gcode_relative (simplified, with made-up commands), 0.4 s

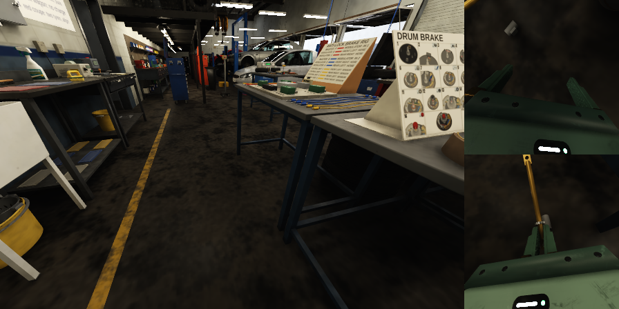R 385 -250 154, 72 14 -68, 33 -93 16, 9. L 389 1 169, -1 -54 -84, -79 52 -33, 110. Base. Head 14 31. Camera 336 22 1048, 83 21 -51, 25 -97 0

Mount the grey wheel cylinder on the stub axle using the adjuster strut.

T1 G91 G1 X0.0 Y0.0 Z0.0 A0.0 B0.0 C0.0 S0.0
M100 (base) 33.5 5.8 0.0
